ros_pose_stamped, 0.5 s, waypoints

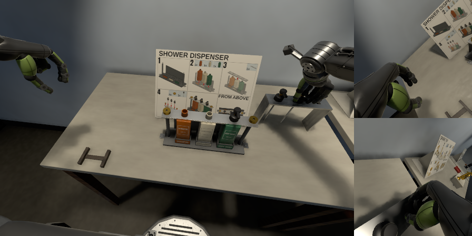R 597 -407 161, 0 -1 -100, 50 -87 1, 23, tips 15 28 124, 22 66 126, 4 66 126, -13 58 121, -28 61 110. L 398 379 309, 0 -1 -100, -99 17 0, 33, tips 15 -23 125, 23 -71 125, 7 -71 125, -10 -40 66, -21 -39 59. Base. Head 7 50. Camera 99 10 571, 64 8 -77, 12 -99 0
right_pose: {position: {x: 0.5971, y: -0.4074, z: 0.1614}, orientation: {x: 0.966, y: 0.258, z: -0.004, w: 0.005}}
right_gripper: {position: 0.0230}
right_thumb: {thumb_x: 0.0153, thumb_y: 0.0283, thumb_z: 0.1241}
right_index: {index_x: 0.0216, index_y: 0.0664, index_z: 0.1258}
right_middle: {middle_x: 0.0037, middle_y: 0.0662, middle_z: 0.1256}
right_ring: {ring_x: -0.0126, ring_y: 0.0584, ring_z: 0.1212}
right_little: {little_x: -0.0279, little_y: 0.0607, little_z: 0.1096}
left_pose: {position: {x: 0.3983, y: 0.3792, z: 0.3091}, orientation: {x: 0.643, y: -0.766, z: 0.003, w: 0.001}}
left_gripper: {position: 0.0327}
left_thumb: {thumb_x: 0.0153, thumb_y: -0.0233, thumb_z: 0.1246}
left_index: {index_x: 0.0233, index_y: -0.0705, index_z: 0.1249}
left_middle: {middle_x: 0.0066, middle_y: -0.0714, middle_z: 0.1250}
left_ring: {ring_x: -0.0099, ring_y: -0.0400, ring_z: 0.0660}
left_little: {little_x: -0.0209, little_y: -0.0394, little_z: 0.0595}
base: {forward: 0.0000, left: 0.0000, turn_left: 0.000}
head: {pan: 0.122, tilt: 0.873}

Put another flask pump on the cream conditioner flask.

right_pose: {position: {x: 0.5971, y: -0.4074, z: 0.2514}, orientation: {x: 0.966, y: 0.258, z: -0.003, w: 0.005}}
right_gripper: {position: 0.0084}
right_thumb: {thumb_x: 0.0163, thumb_y: 0.0481, thumb_z: 0.1181}
right_index: {index_x: 0.0205, index_y: 0.0514, index_z: 0.1208}
right_middle: {middle_x: 0.0046, middle_y: 0.0571, middle_z: 0.1224}
right_ring: {ring_x: -0.0127, ring_y: 0.0583, ring_z: 0.1213}
left_pose: {position: {x: 0.3983, y: 0.3794, z: 0.3090}, orientation: {x: 0.643, y: -0.766, z: 0.003, w: 0.001}}
left_gripper: {position: 0.0328}
left_thumb: {thumb_x: 0.0152, thumb_y: -0.0234, thumb_z: 0.1246}
left_index: {index_x: 0.0230, index_y: -0.0712, index_z: 0.1259}
left_ring: {ring_x: -0.0100, ring_y: -0.0399, ring_z: 0.0659}
left_little: {little_x: -0.0213, little_y: -0.0394, little_z: 0.0589}
base: {forward: -0.0001, left: -0.0001, turn_left: 0.000}
